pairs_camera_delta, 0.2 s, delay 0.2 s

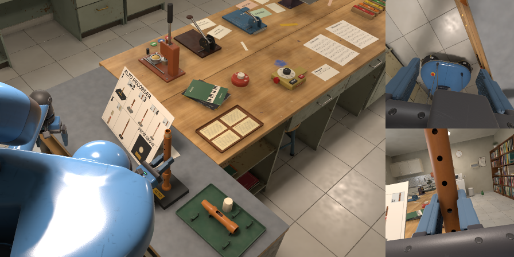R -98 116 1557, 72 -63 28, 67 55 -49, 27. L -558 55 1577, -6 70 71, 99 -3 12, 94. Base. Camera 1409, 6 -70 -71

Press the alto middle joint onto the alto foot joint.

R: position x=+0 y=+4 z=+4 rotation rx=-0.1 ry=+0.0 rz=+0.0 grip=+31 | L: position x=+0 y=+0 z=+0 | base forward=+0 left=+0 turn_left=+0.0
